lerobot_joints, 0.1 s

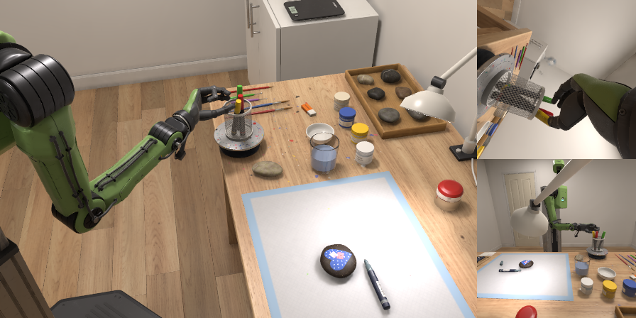R joints -1 -8 98 -3 -89, 598 -159 178, 80 -60 -5, 60 78 17, 28, tips 15 25 125, 24 68 125, 6 68 126, -10 40 66. Torso joints 724. Camera -302 -896 980, 59 47 -66, 58 -81 -5
{"j1.pos": -0.9, "j2.pos": -7.8, "j3.pos": 97.9, "j4.pos": -3.3, "j5.pos": -88.6, "grip.pos": 29, "thumb_x.pos": 14.6, "thumb_y.pos": 25.3, "thumb_z.pos": 124.7, "index_x.pos": 24.0, "index_y.pos": 67.9, "index_z.pos": 125.3, "middle_x.pos": 5.9, "middle_y.pos": 68.0, "middle_z.pos": 125.6, "ring_x.pos": -9.7, "ring_y.pos": 40.4, "ring_z.pos": 66.1, "t1.pos": 724.3}

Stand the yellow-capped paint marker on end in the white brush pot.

{"j1.pos": -0.7, "j2.pos": -8.5, "j3.pos": 105.6, "j4.pos": -16.6, "j5.pos": -81.8, "grip.pos": 29, "thumb_x.pos": 14.6, "thumb_y.pos": 25.0, "thumb_z.pos": 123.8, "index_x.pos": 23.9, "index_y.pos": 68.0, "index_z.pos": 125.3, "middle_x.pos": 5.9, "middle_y.pos": 67.9, "middle_z.pos": 125.7, "ring_x.pos": -9.7, "ring_y.pos": 40.3, "ring_z.pos": 65.5, "t1.pos": 724.3}
